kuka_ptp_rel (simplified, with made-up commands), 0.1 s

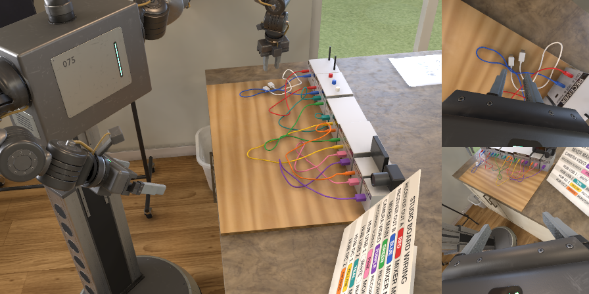R joints -49 131 42 129 -13 18 88, 433 -143 358, 4 75 -66, 100 -6 0, 110. L joints 69 104 -97 86 -70 -1 41, 149 763 127, -16 10 -98, 53 85 0, 36. Torso joints 916. Base. Camera 1078 -602 1028, -52 59 -62, 77 63 -6

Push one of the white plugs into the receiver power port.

L: PTP_REL {A1 -0.27, A2 -0.94, A3 -0.51, A4 -1.34, A5 0.29, A6 0.13, A7 0.67}
L: GRIP(32.8)
